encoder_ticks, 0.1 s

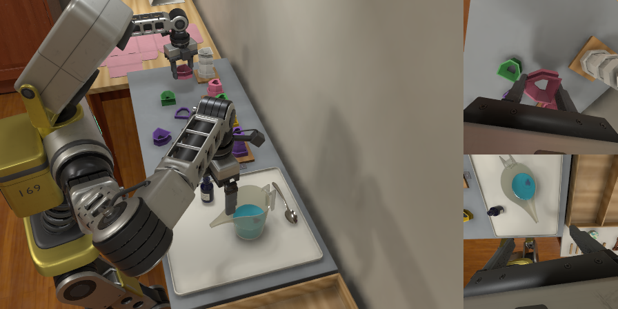R joints -4 123 27 127 -51 86 -135, 294 -275 1122, 0 0 -100, 0 -100 0, 110. L joints 84 62 -83 75 87 -91 -72, 492 431 951, 0 0 -100, 100 9 0, 53. Torso joints 416. Base. Camera 45 -815 1806, 33 63 -70, 89 -46 1
2005,3445,2355,3493,1466,3027,509,110,3006,2750,1101,2899,3035,1012,1227,53,416,0,0,2048

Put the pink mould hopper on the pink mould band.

2005,3445,2355,3493,1466,3027,509,110,3032,2669,1113,2864,3031,975,1203,43,416,0,0,2048
